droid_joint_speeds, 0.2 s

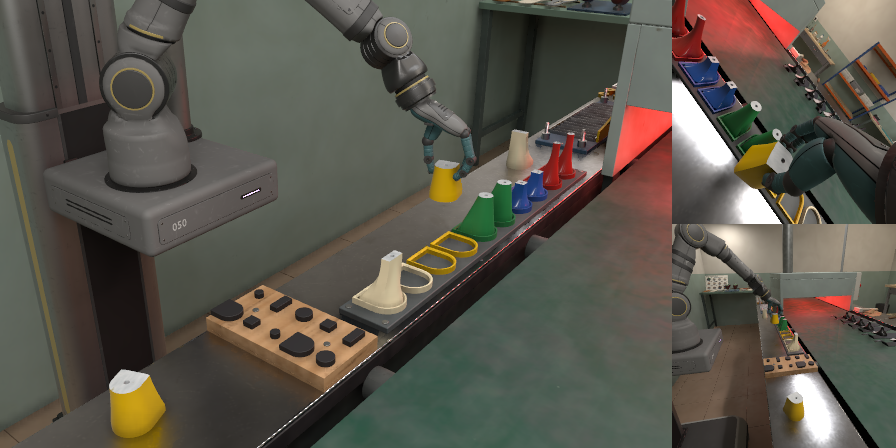R joints -42 20 -6 110 -40 21 60, 468 260 875, -1 -1 -100, 98 18 -1, 31, tips 13 16 104, 20 60 105, 5 59 106. Torso joints 482. Base. Camera 967 -646 1277, -56 70 -44, 78 62 0

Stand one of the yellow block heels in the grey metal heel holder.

[1.93, 0.14, 1.65, -0.08, 1.12, -0.32, -2.68, 0.80, 0.000, 0.000, 0.000, 0.000, 0.000, 0.000, 0.000, 0.000, 0.000, 0.000, 0.000, 0.000, 0.00]
